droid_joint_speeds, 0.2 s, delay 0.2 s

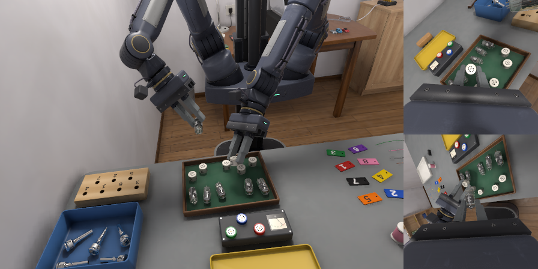R joints -12 32 -37 86 42 66 153, 543 -232 188, 22 56 -80, -14 -79 -60, 21. L joints -32 59 -2 92 39 -17 107, 592 -135 87, 68 -40 -62, -69 -65 -33, 24. Torso joints 470. Camera 1060 -162 537, -79 -9 -61, -3 99 -11

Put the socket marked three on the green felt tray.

[0.10, 0.17, 0.11, -0.16, 0.19, 0.30, 0.24, 0.90, -0.07, 0.05, 0.02, 0.19, -0.35, -0.77, 0.02, 0.87, 0.000]
